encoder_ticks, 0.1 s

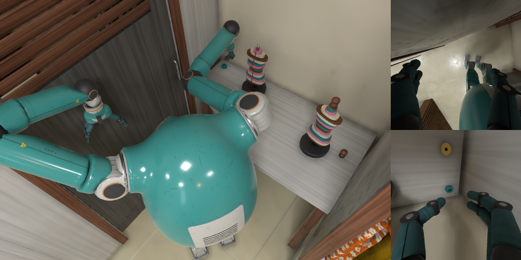R joints 86 -9 88 90 -50 -90 -91, 583 -376 148, 42 1 -91, 77 52 37, 40, tips 0 -28 145, 12 29 146, -12 29 146. L joints -6 140 33 137 -53 66 -29, 267 245 277, 6 8 -100, 6 -100 -8, 126, tips 0 75 145, 12 -74 147, -12 -74 147. Torso joints 485. Base. Camera -437 67 1113, 55 -13 -82, -37 -92 -10
3032,1951,3052,3074,1479,1021,1015,40,0,-28,145,12,29,146,-12,29,146,1979,3637,2419,3606,1450,2794,1721,126,0,75,145,12,-74,147,-12,-74,147,485,0,0,2048

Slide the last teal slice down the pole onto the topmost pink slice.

2975,1962,3038,3025,1556,1104,856,44,0,-31,145,12,31,147,-12,30,147,1979,3637,2420,3606,1450,2794,1721,126,0,75,145,12,-74,147,-12,-74,147,485,0,0,2048
